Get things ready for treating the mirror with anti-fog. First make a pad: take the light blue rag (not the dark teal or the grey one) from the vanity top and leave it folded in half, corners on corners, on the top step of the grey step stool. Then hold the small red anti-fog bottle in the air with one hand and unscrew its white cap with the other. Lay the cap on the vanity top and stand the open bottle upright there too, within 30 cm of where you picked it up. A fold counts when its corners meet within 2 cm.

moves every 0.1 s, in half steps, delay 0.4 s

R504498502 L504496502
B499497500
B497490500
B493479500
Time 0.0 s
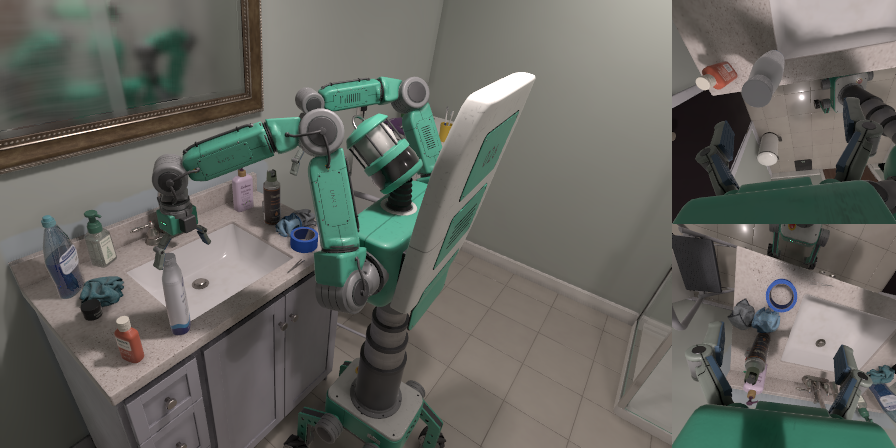C532 R484638551500600500442500419116e565581580 L415654447500600500558500581116e495578467

B490468501
R515496510 B487459501
L513490510 B485451500
B483445500
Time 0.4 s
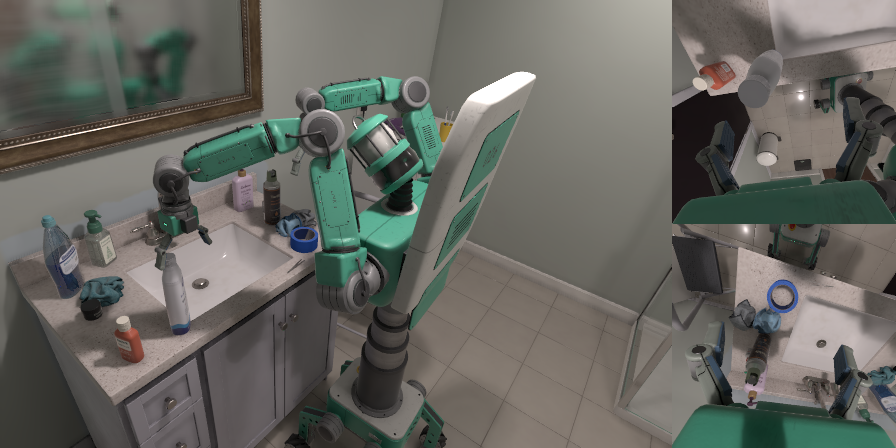C532 R487638553501600501442501419116e569581583 L418655449501600501558499581116e500578470

B482442501
B481440501
B480438501
B480439501
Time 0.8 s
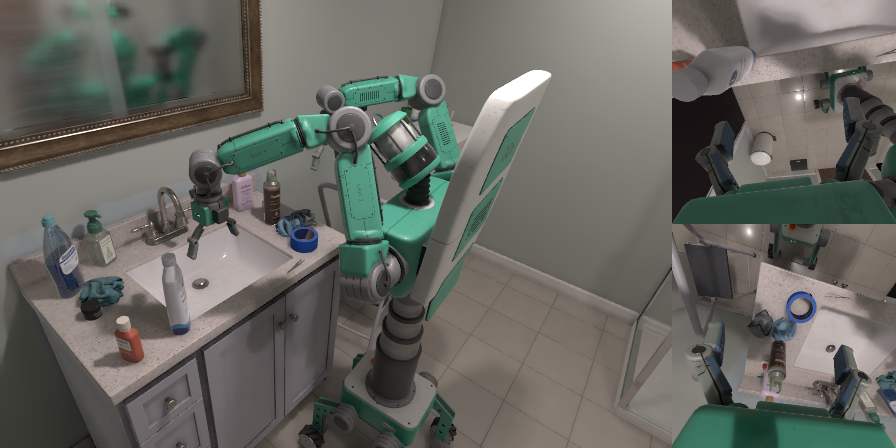C532 R506638567500600500442500419116e587581597 L437654463500600500558500581116e518578484

B481441500
B483445500
B485451501
B486458501
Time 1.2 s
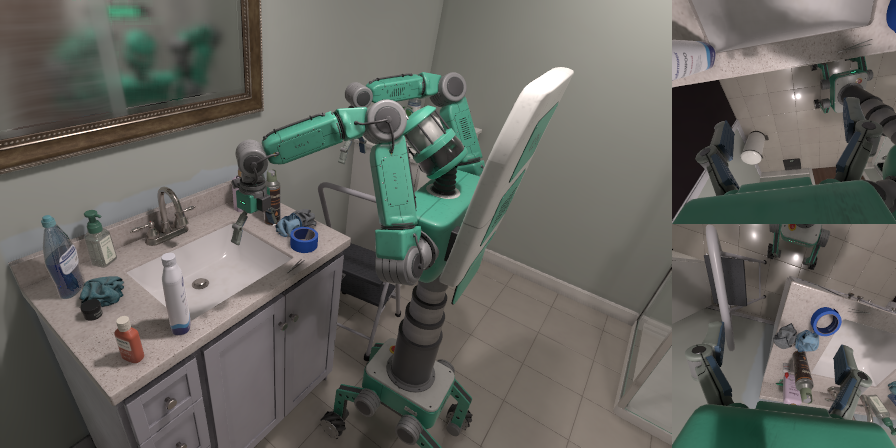C532 R528638584500600500442500419116e609581613 L460654480500600500558500582116e540578500

B489467500
B493476500
B496486500
hold
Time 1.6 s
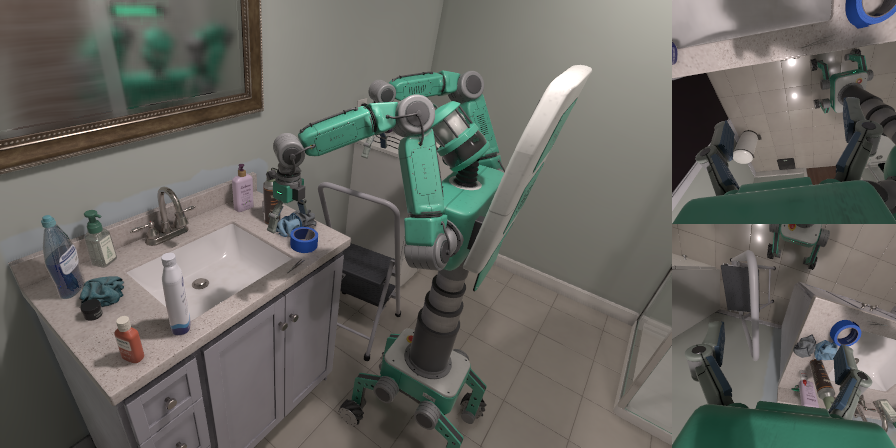C532 R547638599500600500442500418116e626581626 L479654494500600500558500582116e558578514

hold
hold
hold
hold
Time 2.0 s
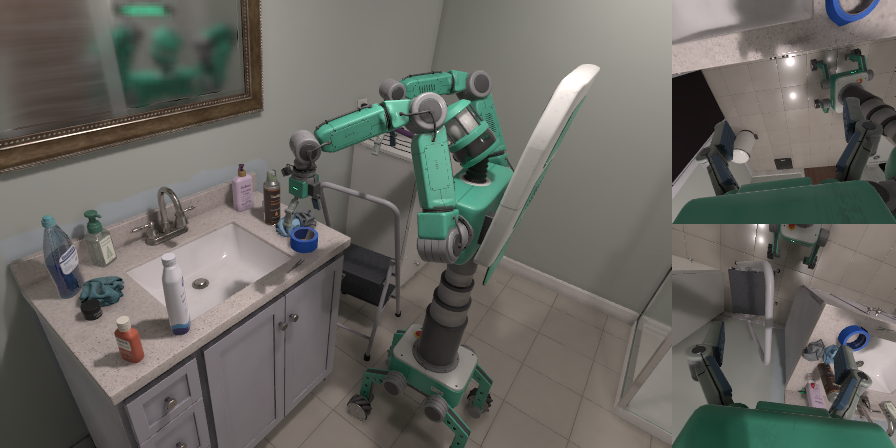C532 R553638603500600500442500418116e632581630 L485654499500600500558500582116e563578517

hold
hold
hold
hold
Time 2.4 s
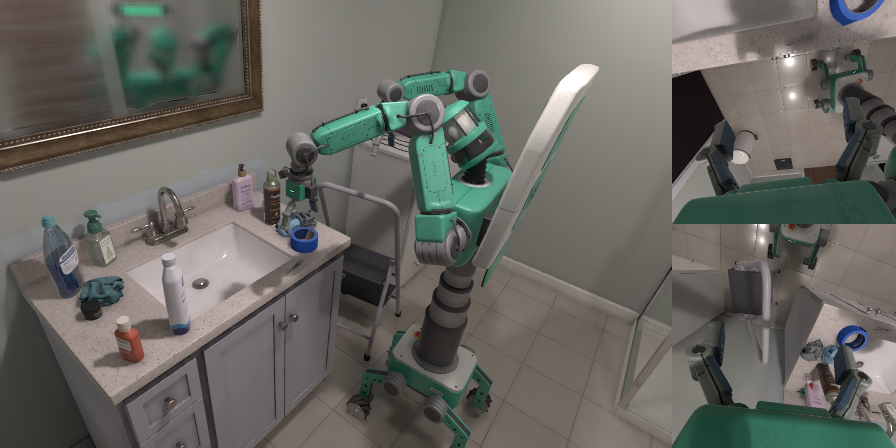C532 R552638602500600500442500418116e632581631 L483654497500600500558500582116e563578518

hold
R499502502491512500494 L492496536504514502488
R495508506480524500489 L482496571507528503476
R493512510476530500500 L477496586506534505500
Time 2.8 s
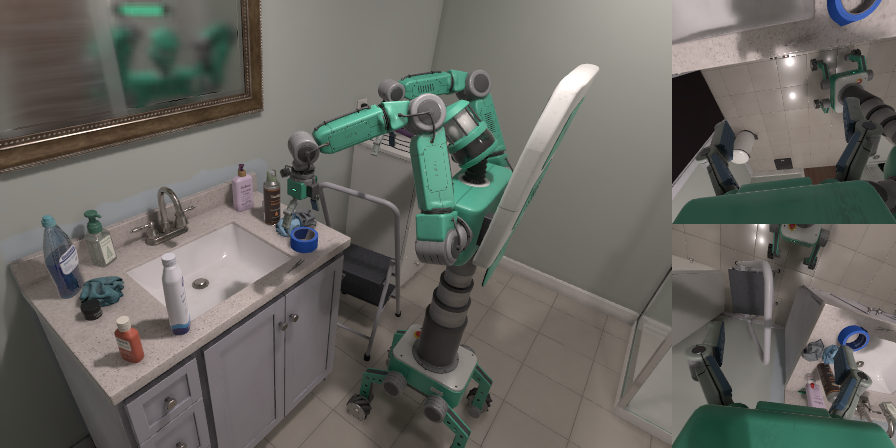C532 R552638602500600500442500418116e632581631 L484654498500600500558500582116e564578518

R495512511478530500483 L477498586506534505464
R496510509478528500500 L479496583508534506500e481508507
R495508506478528500485 L479496581511534505489e479510508
R494508508478528500500 L479496583509534504500
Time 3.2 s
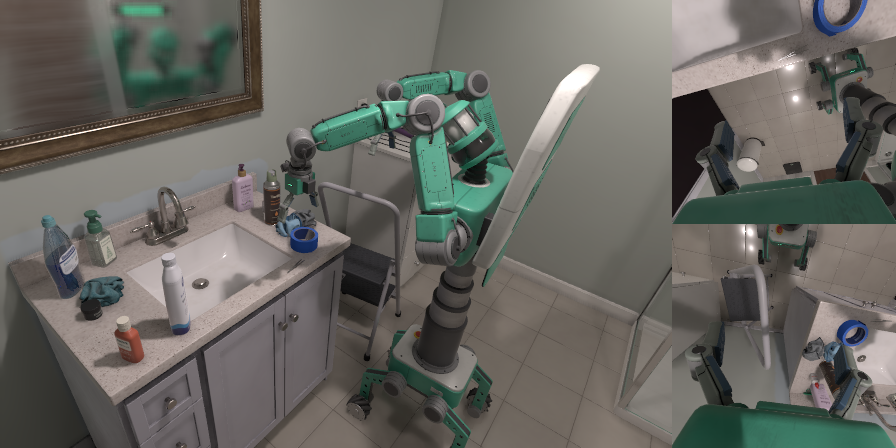C532 R551640603500599489431492428116e632583634 L480654510499600504571498571104e563579518

R494510508478528500495 L476498584508534506488
R495510506478528500500 L477496582508534506500
R495510506478530500494 L479496581509534504488
R492508507477530502500e509520537 L483500578509534504500
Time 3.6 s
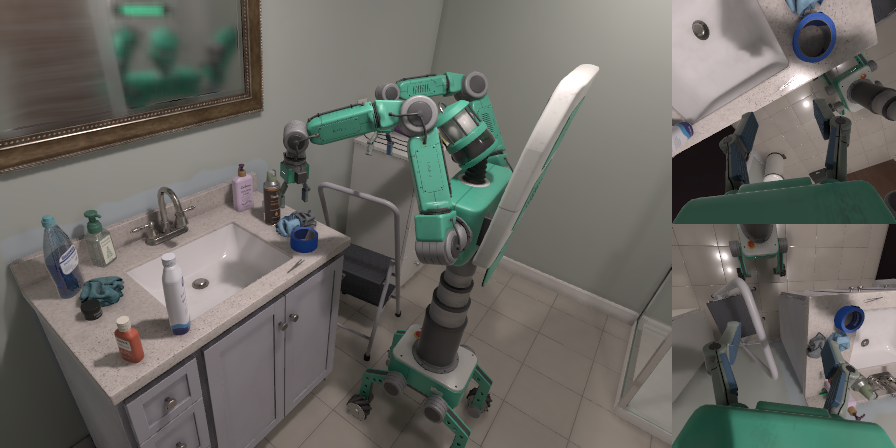C532 R548643605495595471416480450089e634585641 L473654531497599511588498547065e559580520

R492510507478528500494 L486506575510532507496
R494510508478528500500 L497520567506524512500
R493508506476528500495 L509534555503516517500
R495508506478528500500 L526550543500508522500e526502521
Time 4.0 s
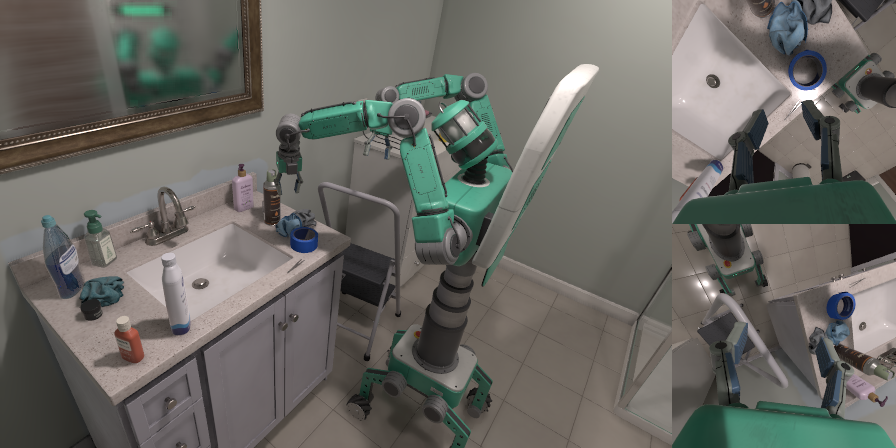C532 R547646606487590458408474471081e636588647 L469654546497599516597498525045e552583520

R494508508478528500494 L534562536499502526500e531492506
R492508507478530500500 L540568532498500528500e525490499
R492508507478530500494 L541568530498498528500e519496502
R492508507478528500500 L539570530496498527500e516504514
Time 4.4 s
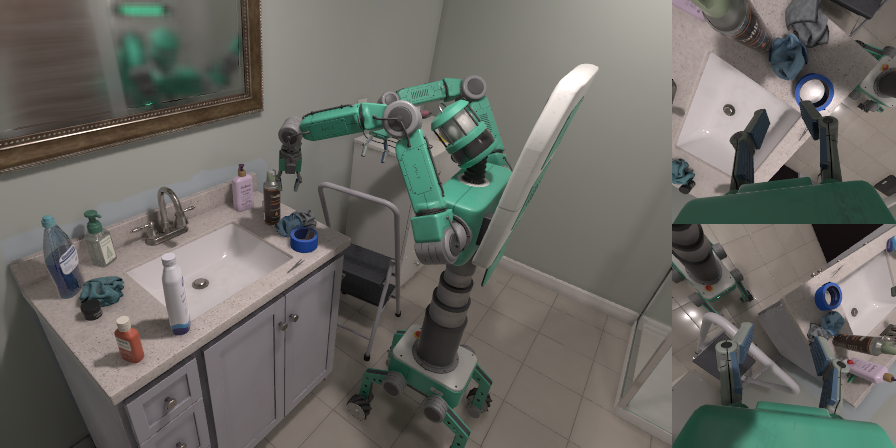C532 R544648608478582447404472496070e639591653 L470662559488597519599509512040e554584524

R492508507479526501500 L537566529497500525500e511510523
R496506505487516500500 L525540518499502515500e495504506
R501500498496506500500 Le475496482
Le465494470
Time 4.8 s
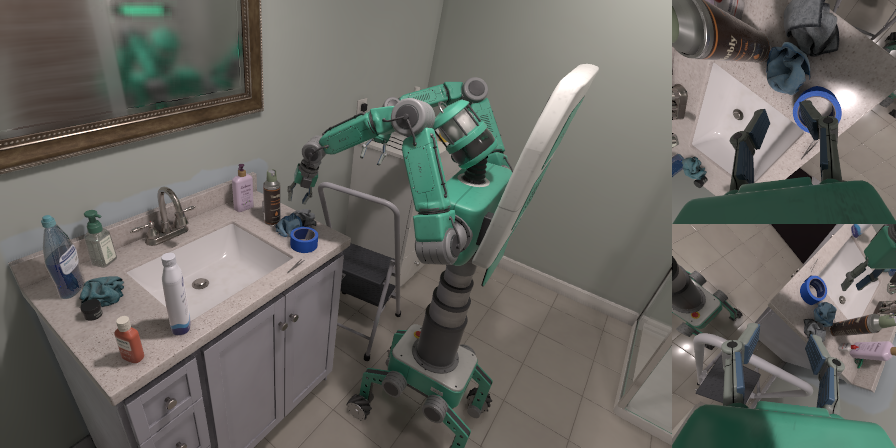C532 R542651610465572440406473523058e643594658 L478678567469594516595530512041e560583525

R499496493 Le464496469
Le464498469
Le464500469
Le464500469
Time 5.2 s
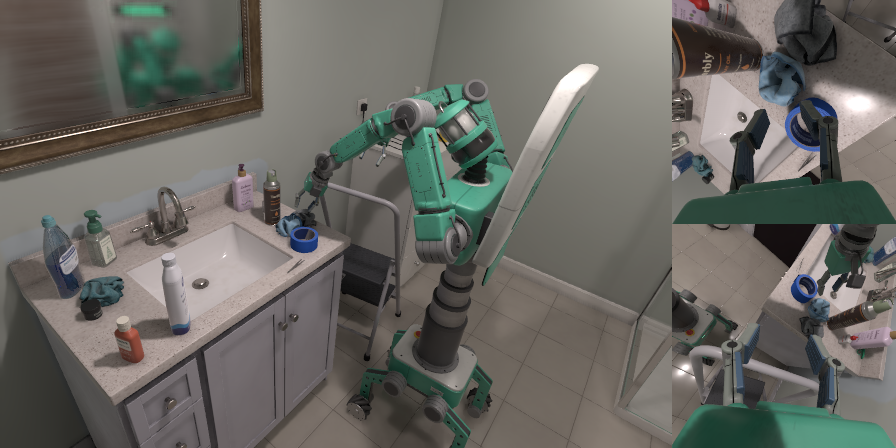C532 R542652611460568438408475531058e645596660 L481684569462591516593536511041e557582522

Le462502469
Le458504467
Le456506466
R501498498500500500494 Le455510465
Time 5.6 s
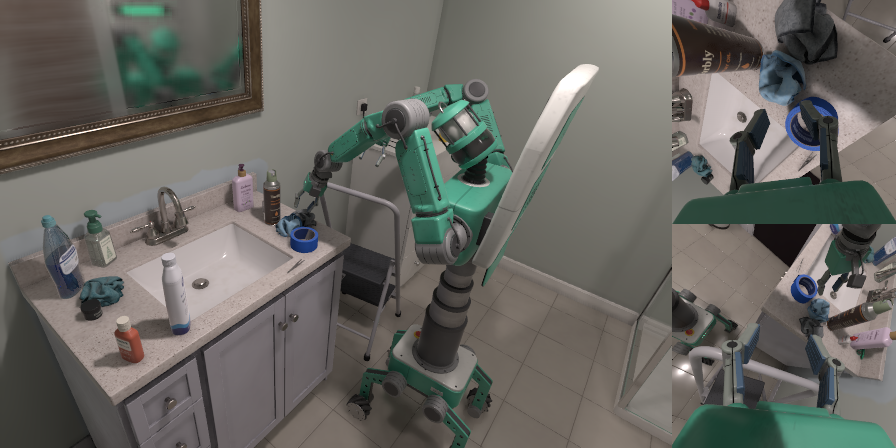C532 R542652611460568438408475531058e645596660 L481684569463591516593536511041e550581515

R498500499496508500500 L511516505501500507500e481510502
R494504504485518499489 L528548520498500519500e540512579
R494508508478526500500 L532548522498500519500
R496510514478530500494 L518520513
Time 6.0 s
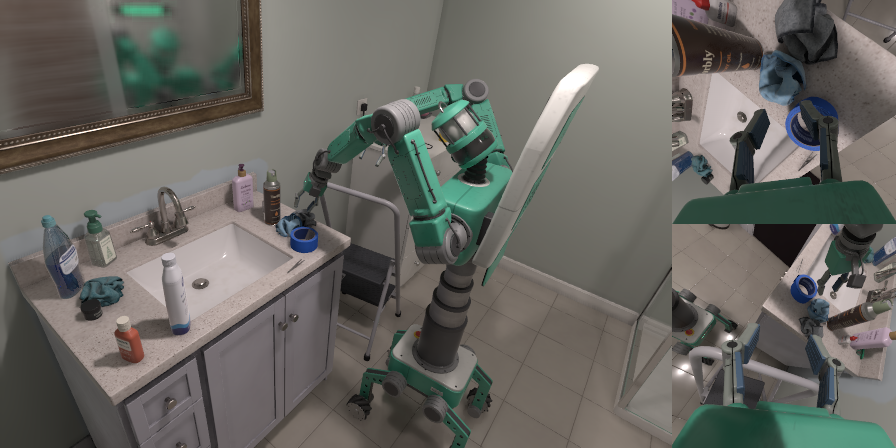C532 R542652611460568438408475531058e645596660 L481684569463591516593536511041e542582507

R493508510478530500500
R489508504478528500495 L500496496
R489510504478528500500
R489510504478528500494
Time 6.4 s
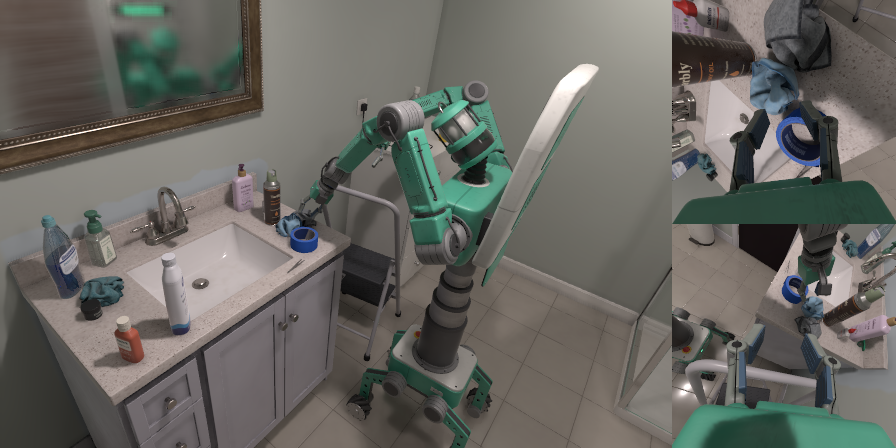C532 R540654613449560438416481550041e647598664 L485692573453587515588546511041e551584520

R490508506478530500500
R492508507478530500500
R494506504485520499500
R497500501494508499500
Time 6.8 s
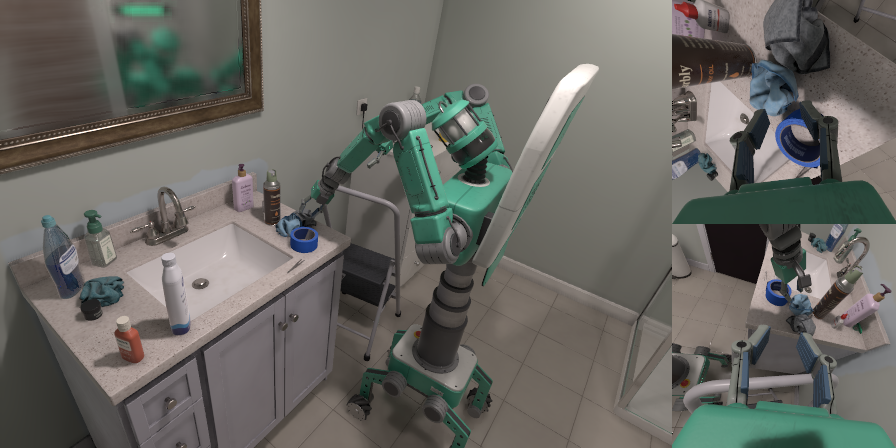C532 R537657615434547441431493572030e650603668 L485692573453587515588545511041e551583520

hold
hold
hold
hold
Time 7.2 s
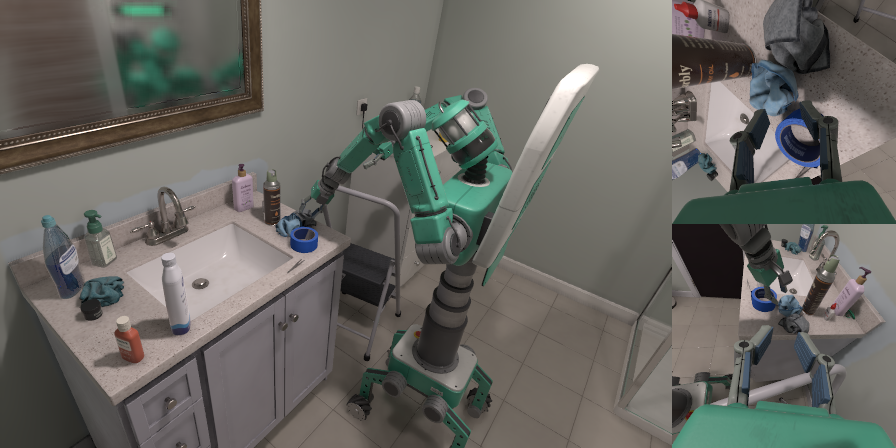C532 R536658616428542446440501580030e651607672 L485692573453587515588545511041e551583520

hold
R501494494 L502496496
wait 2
R502498496
hold
L501502498500500500476
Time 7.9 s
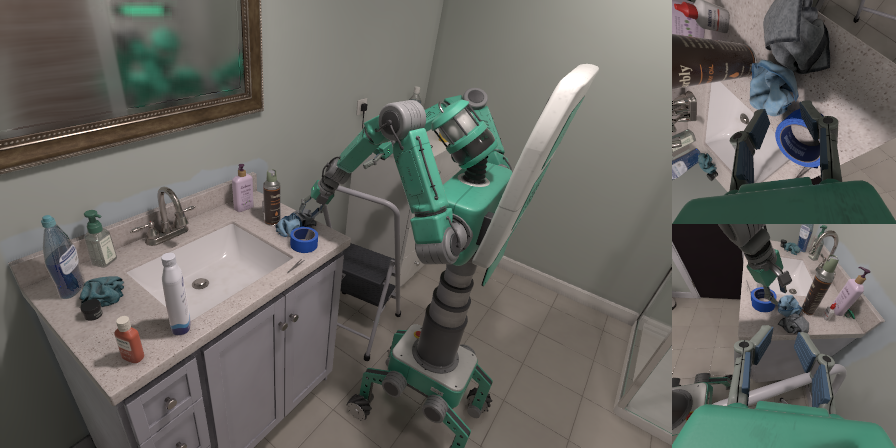C532 R536658616428542446440500580030e651606671 L485692573453587515588545511041e551583520

L499524497
L497546496
L497556496
L496552498
L495546497
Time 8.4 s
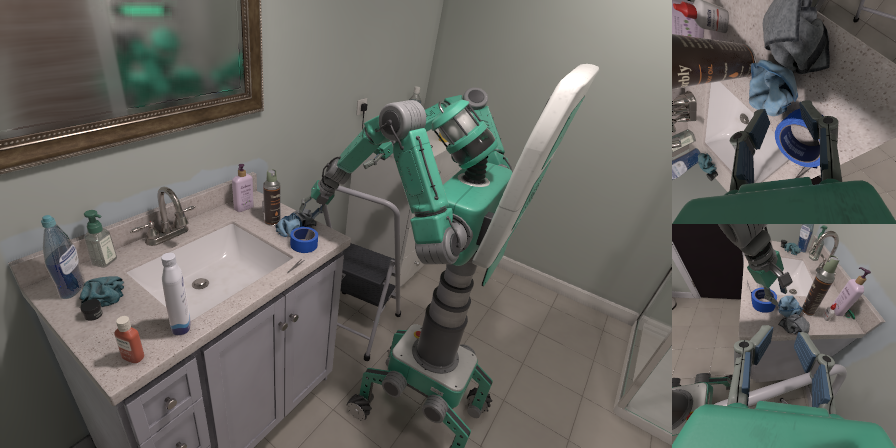C532 R536658616428542446440500580030e651606671 L485694573453587515588545511041e551584522

L492540498
L488534501
L486528502
L494516499
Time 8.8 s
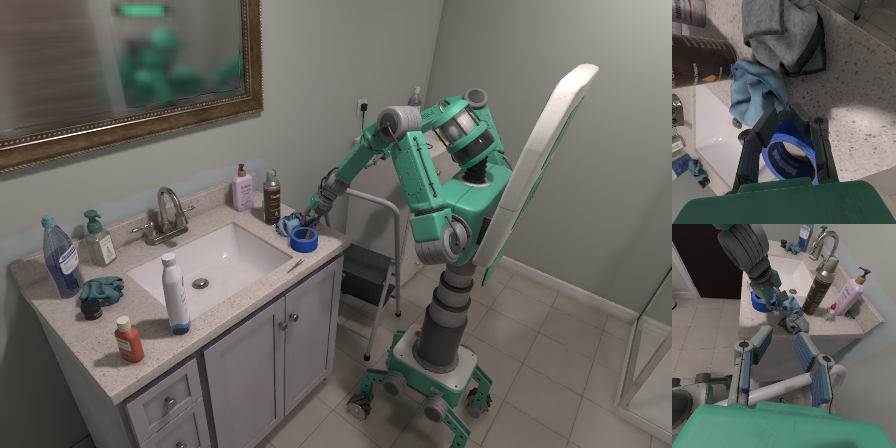C532 R536658616428542446440500580030e651606671 L484706573453587515588545511017e551591533

L499502497e488506501
Le488504497
hold
hold
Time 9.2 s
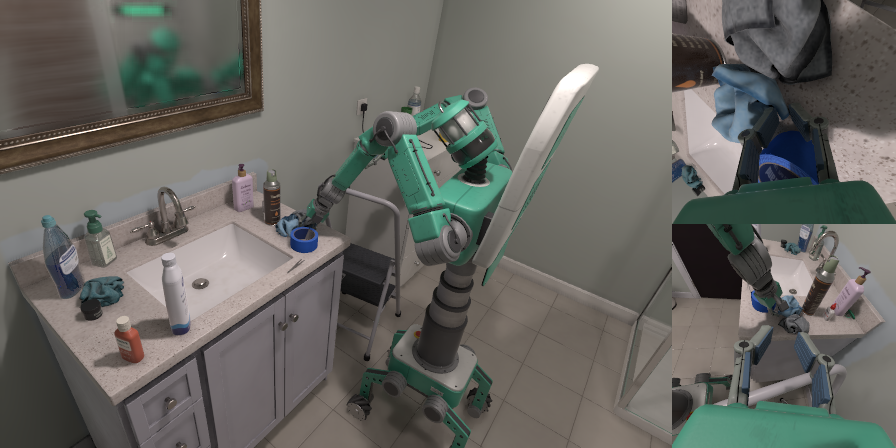C532 R536658616428542446440500580030e651606671 L482712574453587515588545511016e549596538

L499500497500500500484
hold
hold
hold
hold
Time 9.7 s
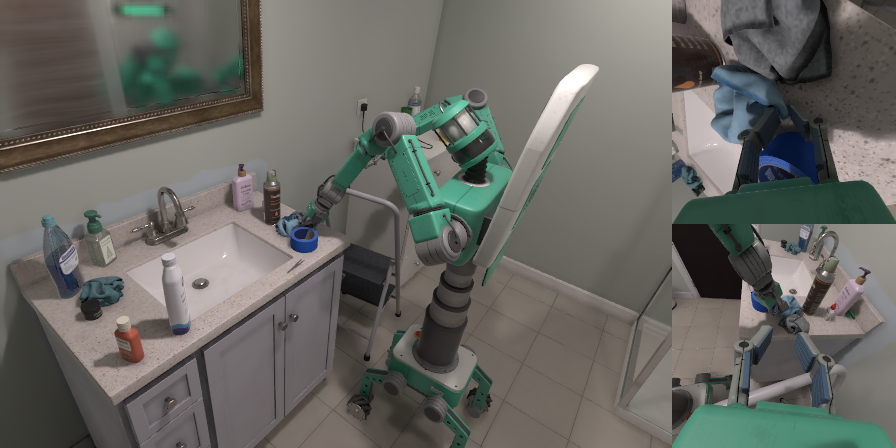C532 R536658616428542446440500580030e651606671 L482712574453587515588545511016e549596537

hold
hold
hold
L502496496
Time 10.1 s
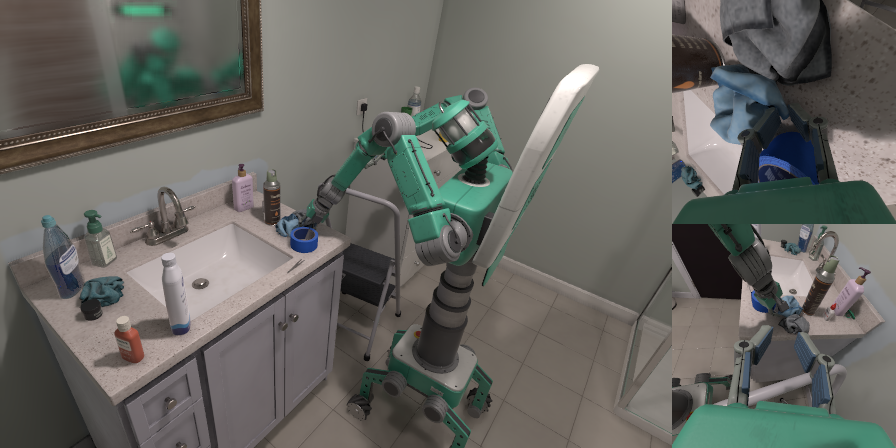C532 R536658616428542446440500580030e651606671 L482713574454587515589545511003e548596537

hold
hold
hold
hold
hold
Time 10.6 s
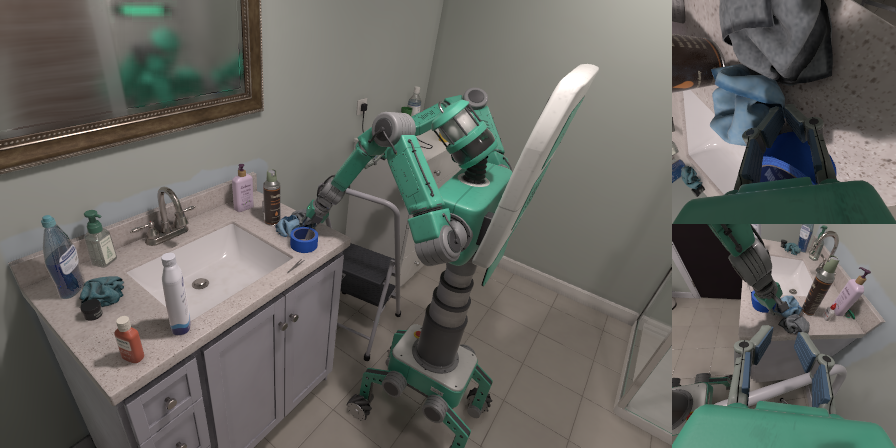C532 R536658616428542446440500580030e651606671 L482713573454587515589545511003e549596537

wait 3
L499460497
L499420497
L502406496
L502408496
L501406498
L501402498
L502398496
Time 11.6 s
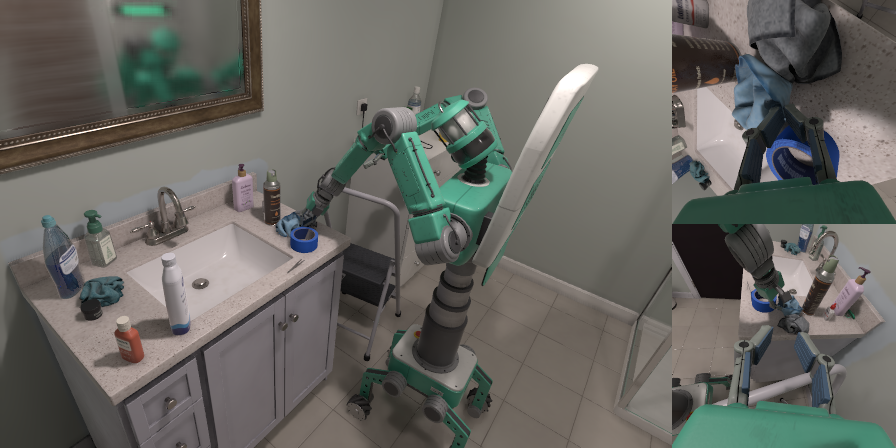C532 R536658616428542446440500580030e651606671 L482699573453587515588545511003e547588525

L503394495
L504392495e501482443
L504390495e502486448
L504390495e504488458
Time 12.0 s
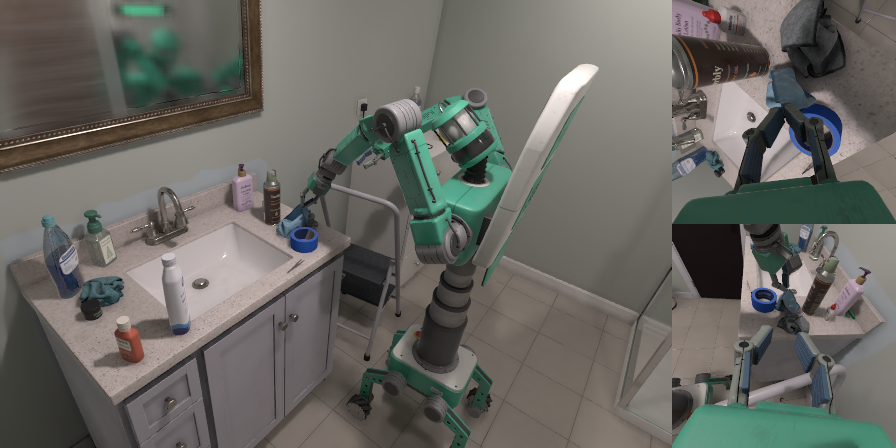C532 R536658616428542446440500580030e651607671 L482678573454587515589545511003e546580508

L504392495e505492467
L504396495e506494474
L504402495502498501500e506496483
L509420495506492496500e505496489
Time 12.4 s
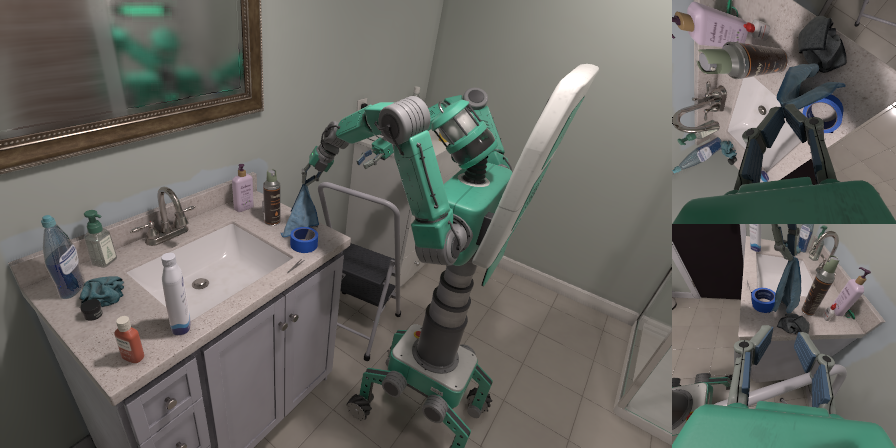C532 R536658616428542446440500580030e651607671 L483652573454587515589545511003e548576496

L512442493511484492500e503498493
L515466492514478489500
L518482491516474485500
L518490491519472483500
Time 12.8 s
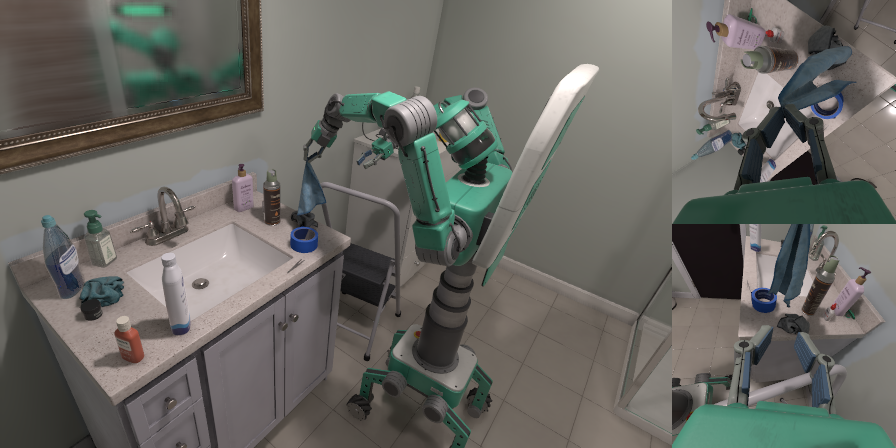C532 R536658616428542446440500580030e651606671 L484634572455588516589544514003e551574490

L518492491519472483500
L518492491519472483500
L520492490519472483500
L520492490519472483500
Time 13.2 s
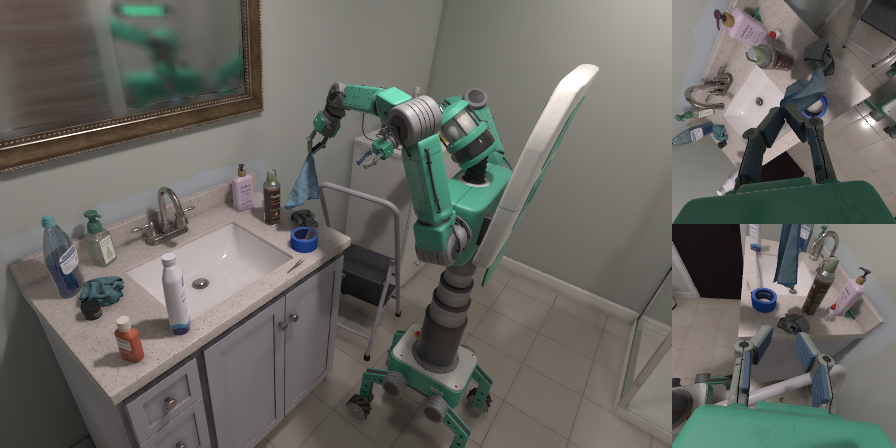C532 R536658616428542446440500580030e651607671 L488629571461590519588531535003e552574487

L519492489517472484500
L518492491517472484500e497500483
L519492492519474483500e481506471
L519492492519474483500e471510462
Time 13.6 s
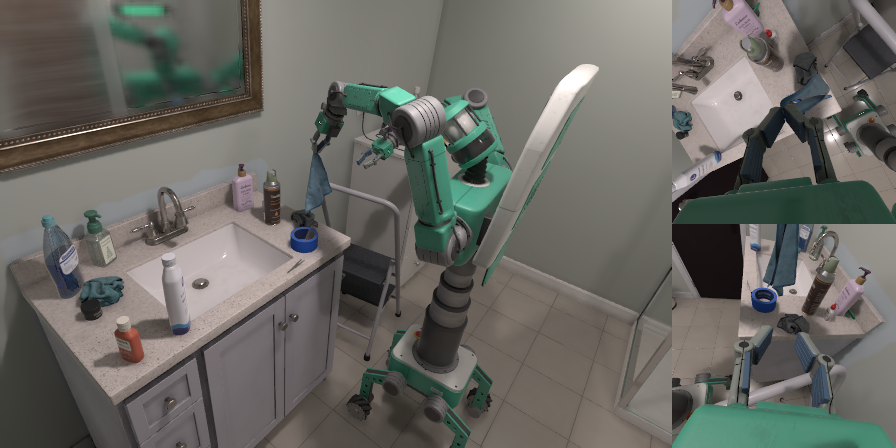C532 R536658616428542446440500580030e651607671 L492628569468591524581514557002e554573484

L519492489519472483500e468512460
L519490489518472484500e468514460
R498498495499500502500 L519490492518474484500e470516461
R484502477494496508500 L519490492519472483500e471518464
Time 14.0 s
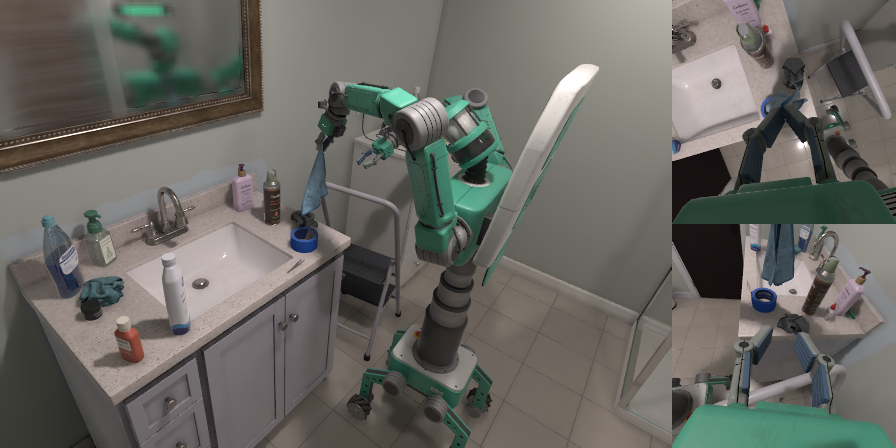C532 R536658616428542446440500580030e651607671 L496627568474591531568495573002e552573477

R471508458489490515500 L518492491519472483500e472518465
R464512450485488517500 L517492492519472483500e472520465
R464512450484488519500 L517492492517474484500e475518468
R466510451484488519500 L512494493510484489500e484512483
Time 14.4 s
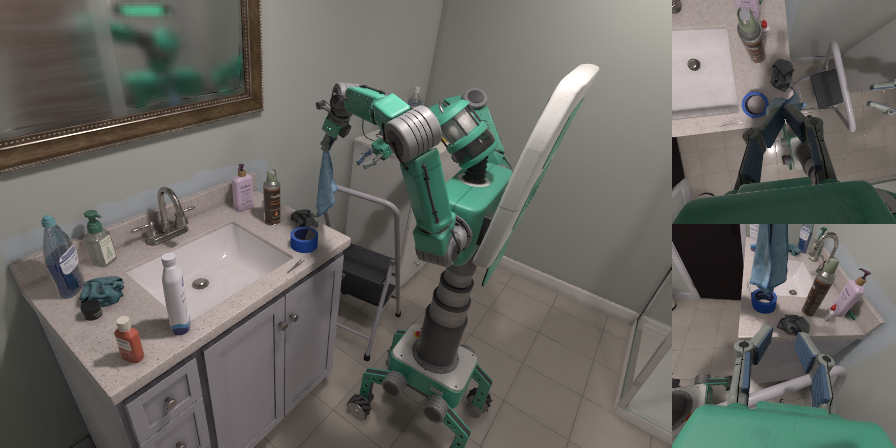C532 R534659612427538443438500579030e649610673 L500625566477589540546474585002e547577467

R469508454485488517500
R482504474490494511500
R497500492
hold
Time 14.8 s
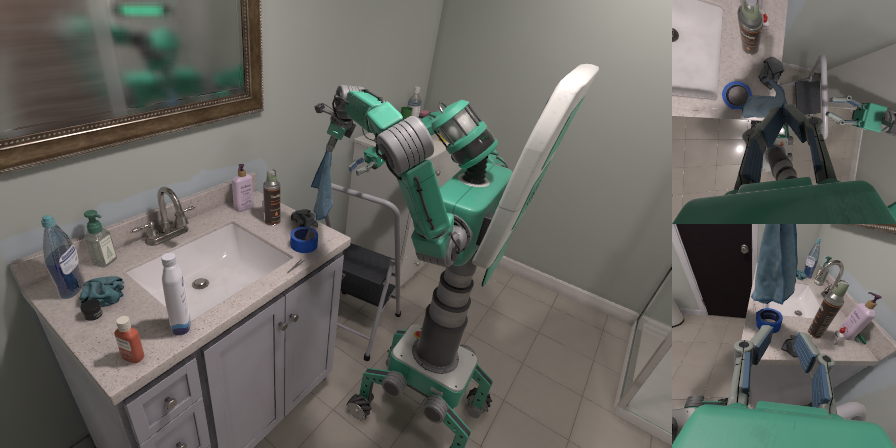C532 R526661603429524434432500573030e637631680 L503624565479587545531462587002e543580460

hold
hold
hold
hold
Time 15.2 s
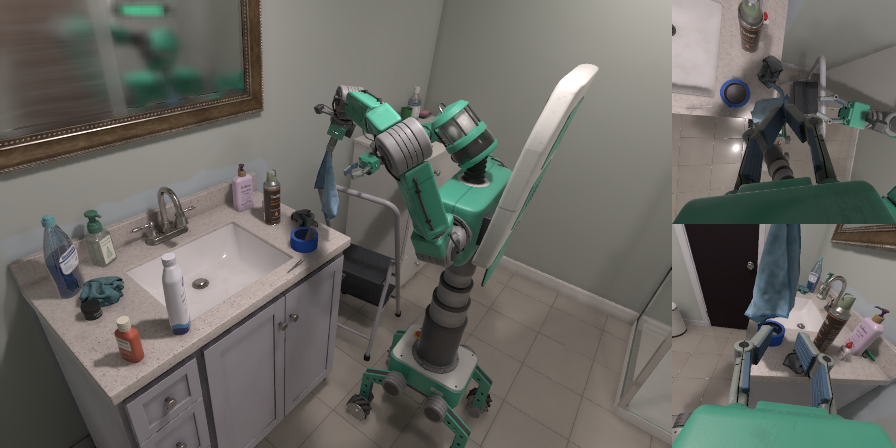C532 R524662599430518431430500571030e633639681 L503624565480587545530462587002e543580460

R504496502 L504496500
hold
R502498501
hold
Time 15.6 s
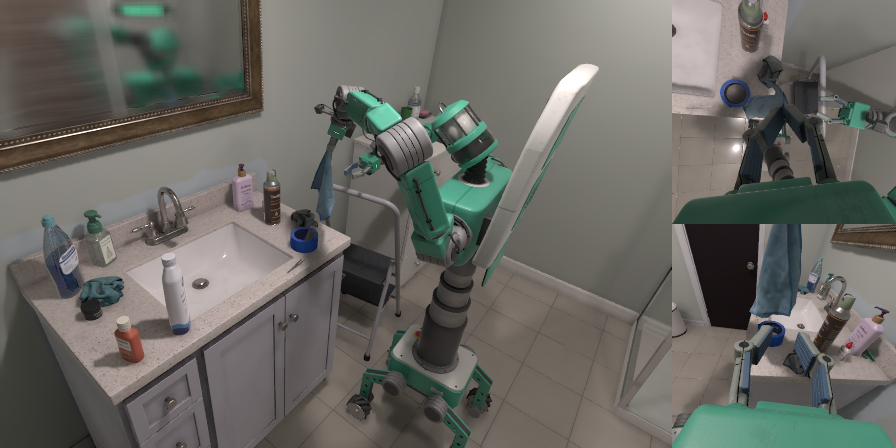C532 R524662599430517431430500571030e633639681 L503624565480587545530462587002e543580460

L503498499502500501500
hold
hold
hold
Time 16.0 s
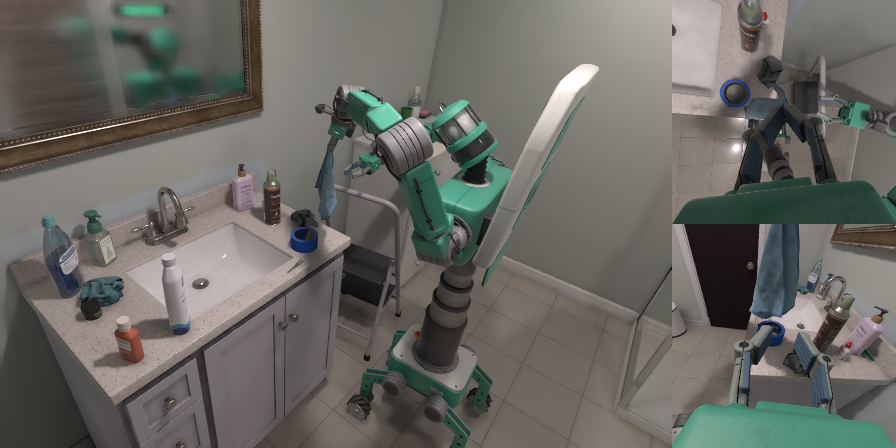C532 R524662600430517431430500571030e633639681 L503624565480587545530462587002e543580460

hold
hold
hold
hold
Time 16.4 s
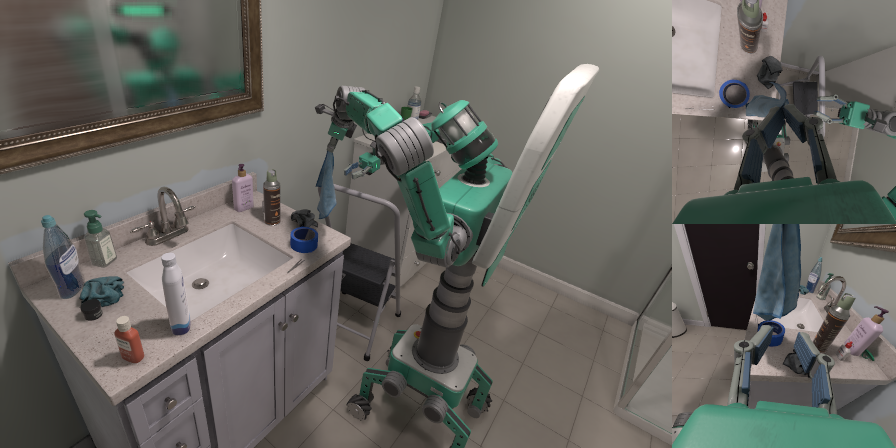C532 R524662600430517431430500571030e633639681 L503624565479587546531461587002e543580460

hold
hold
hold
hold
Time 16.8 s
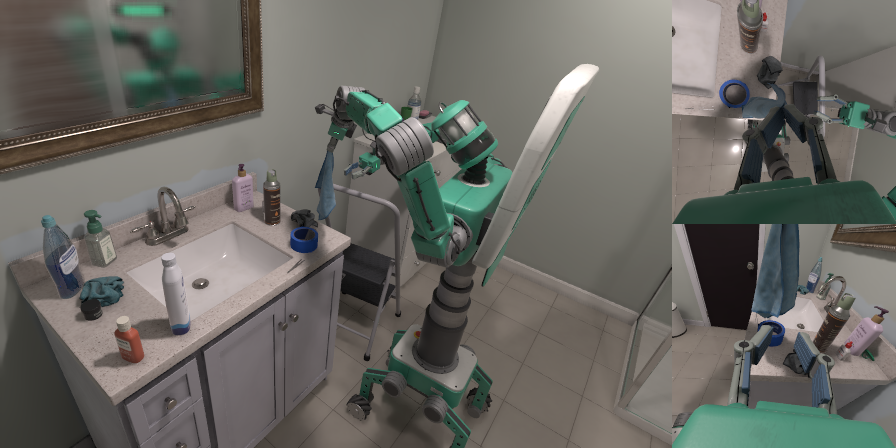C532 R524662600430517431430500571030e633639681 L503624565479587546531461587002e543580460

hold
hold
hold
hold
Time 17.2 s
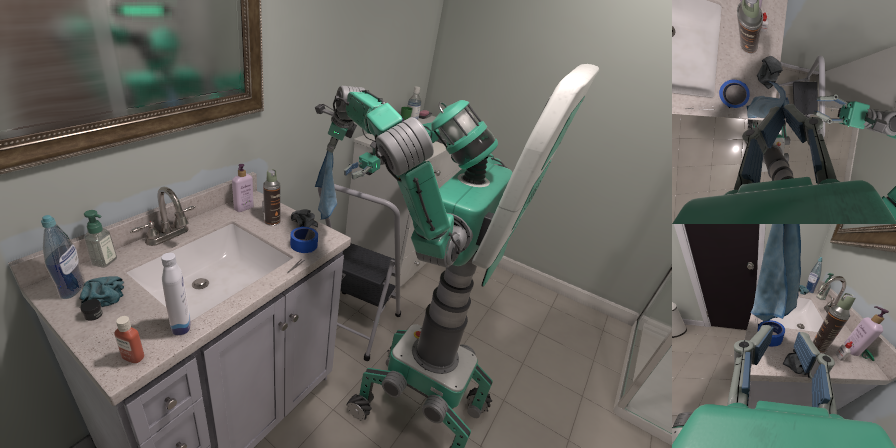C532 R524662600430517431430500571030e633639681 L503624565479587546531461587002e543580460

hold
hold
hold
hold
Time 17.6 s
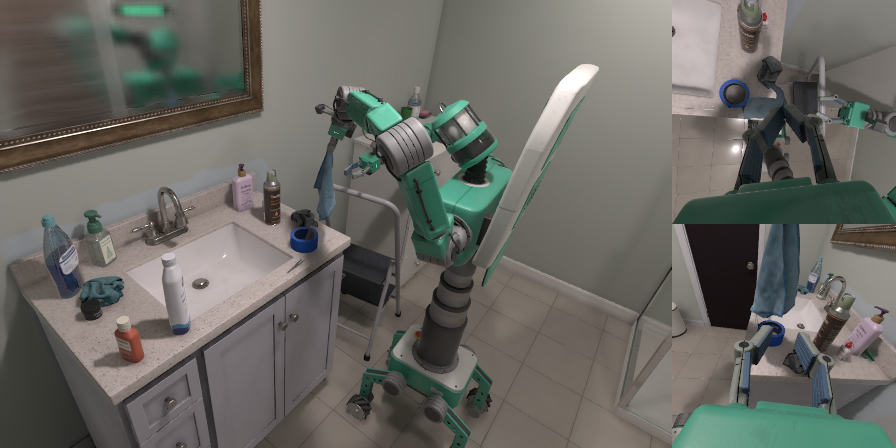C532 R524662600430517431430500571030e633639681 L503624565479587546531461587002e543580460

R481504480500484500497
R459512461500468500496
R449518454500466500500 L498498499
R455514454500472500500
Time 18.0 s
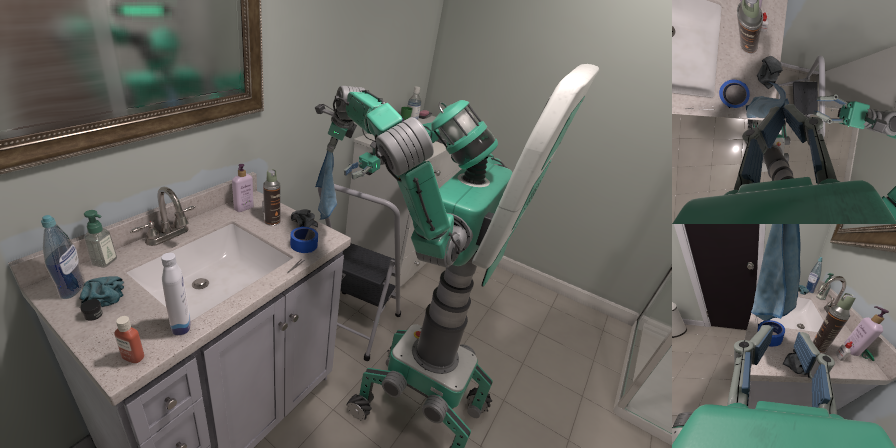C532 R523662599431517430429500570030e633639681 L503624565479587546531461587002e543580460

R466510455500484500500e440522467
R471506458
R477506460
R480504464499500502500
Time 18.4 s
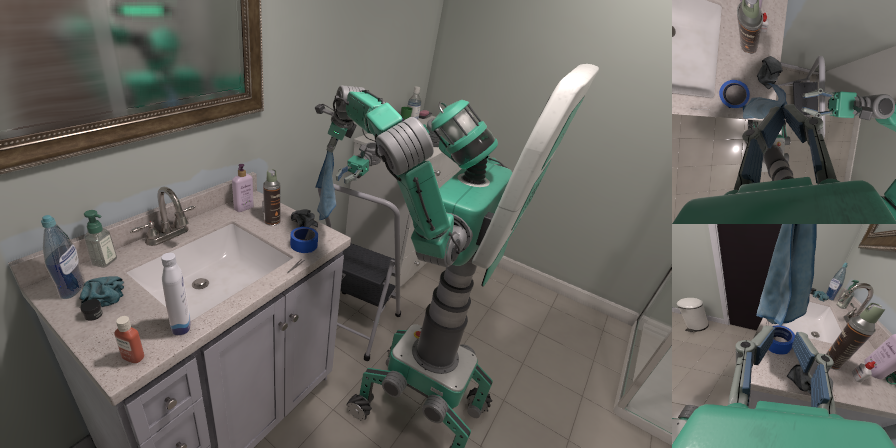C532 R514666591448518417415501553026e617642674 L503625566479587545531462587002e543580460

R489502477
hold
hold
R505496503500500500474
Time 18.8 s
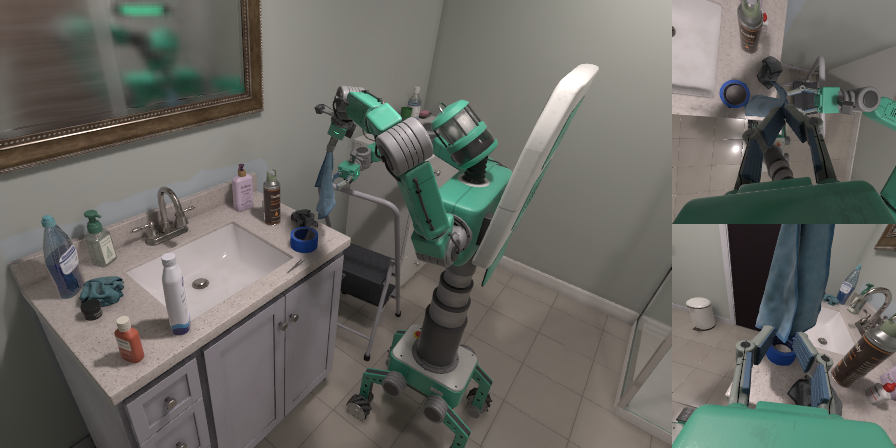C532 R508668582450517415414500551026e608645668 L503624565479587546531461587002e543580460

hold
hold
hold
hold
